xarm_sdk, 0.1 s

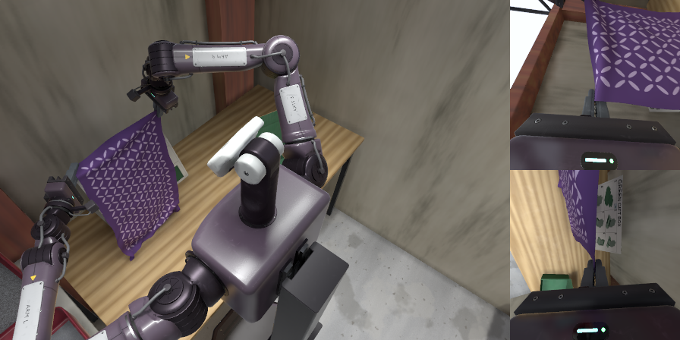R 577 -142 1366, 34 0 -94, 94 0 34, 2. L 600 153 1337, 69 -73 -1, -2 0 -100, 2. Base. Camera -177 302 2073, 40 -50 -77, -77 -64 1
right.set_servo_cartesian([576.5, -142.2, 1366.4, 159.9, 0.2, 89.7])
right.set_gripper_position(16)
left.set_servo_cartesian([599.8, 152.6, 1337.0, -90.8, -0.9, -136.5])
left.set_gripper_position(15)
base.move(0.0, 0.0, 0.0)

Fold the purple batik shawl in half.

right.set_servo_cartesian([558.7, -142.3, 1356.0, 161.3, -0.1, 89.7])
right.set_gripper_position(33)
left.set_servo_cartesian([582.6, 153.2, 1325.4, -91.3, -0.9, -137.0])
left.set_gripper_position(2)
